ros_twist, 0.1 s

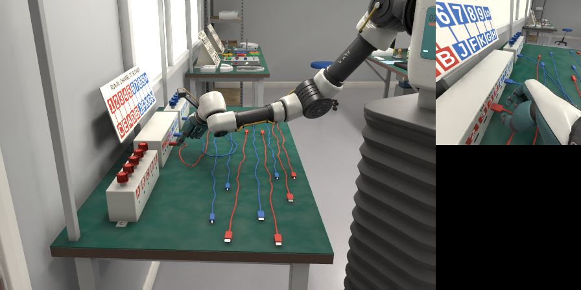R 436 -644 53, 49 -28 -83, -50 -87 0, 7, tips 15 31 124, 15 62 126, 6 44 74, -10 40 66, -21 39 59. Base. Camera 878 552 507, -41 -84 -35, -90 44 -1

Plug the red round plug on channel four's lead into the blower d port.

twist: {linear: {x: -0.043, y: 0.003, z: 0.109}, angular: {x: 0.06, y: 0.11, z: 0.17}}
gripper: {position: 0.007}
thumb: {thumb_x: 0.000, thumb_y: 0.000, thumb_z: 0.000}
index: {index_x: 0.000, index_y: 0.000, index_z: 0.000}
middle: {middle_x: 0.000, middle_y: 0.000, middle_z: 0.000}
ring: {ring_x: 0.000, ring_y: 0.000, ring_z: 0.000}
little: {little_x: 0.000, little_y: 0.000, little_z: 0.000}
cmd_vel: {linear: {x: 0.000, y: 0.000}, angular: {z: 0.00}}
